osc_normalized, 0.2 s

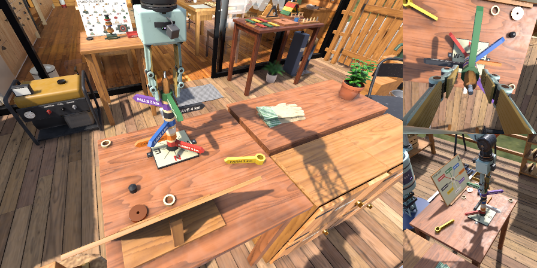R 920 7 283, 1 1 -100, 0 100 1, 57. Base. Camera 350 144 617, 66 -32 -68, -41 -91 3

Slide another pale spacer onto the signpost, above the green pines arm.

[0.000, 0.000, 0.031, 0.000, 0.000, 0.000, 0.35, 0.000, 0.000, 0.000]
